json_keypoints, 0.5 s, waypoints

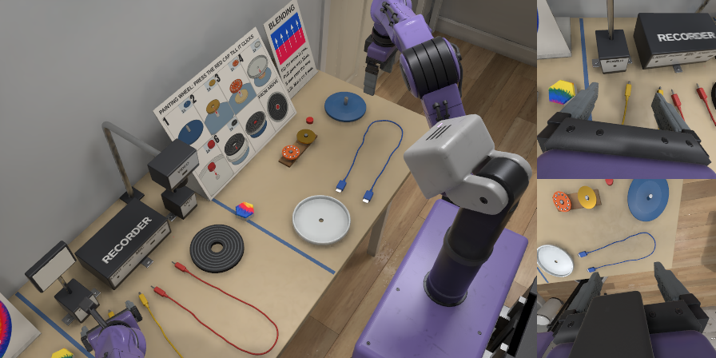R 419 -565 250, 0 0 -100, 0 -100 0, 94. L 643 280 70, 66 -26 -71, -37 -93 0, 94. Base. Camera 61 468 1172, 36 -51 -78, -84 -55 -2
{"right": {"points": [419.4, -564.7, 369.7, 419.4, -507.7, 249.7, 419.4, -621.7, 249.7]}, "left": {"points": [564.4, 311.4, 154.6, 621.8, 226.9, 69.6, 664.3, 332.7, 69.6]}, "base": [0.0, 0.0, 0.000]}

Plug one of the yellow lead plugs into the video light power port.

{"right": {"points": [419.3, -564.8, 369.7, 419.3, -507.8, 249.7, 419.3, -621.8, 249.7]}, "left": {"points": [584.0, 295.3, 113.5, 653.0, 239.9, 28.5, 672.2, 287.5, 28.5]}}
